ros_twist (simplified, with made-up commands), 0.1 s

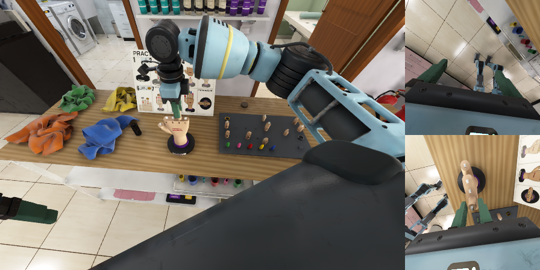R 544 -100 998, 0 0 -100, 89 -46 0, 25. L 327 263 1033, 0 0 -100, 0 -100 0, 110. Base. Head -24 51. Camera 181 -31 1311, 57 -26 -78, -41 -91 0

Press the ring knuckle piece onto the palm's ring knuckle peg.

right_twist: {linear: {x: 0.000, y: 0.000, z: 0.000}, angular: {x: 0.00, y: 0.00, z: 0.00}}
right_gripper: {position: 0.031}
left_twist: {linear: {x: 0.000, y: 0.000, z: 0.000}, angular: {x: 0.00, y: 0.00, z: 0.00}}
left_gripper: {position: 0.110}
cmd_vel: {linear: {x: 0.000, y: 0.000}, angular: {z: 0.00}}
head: {pan: 0.00, tilt: 0.00}
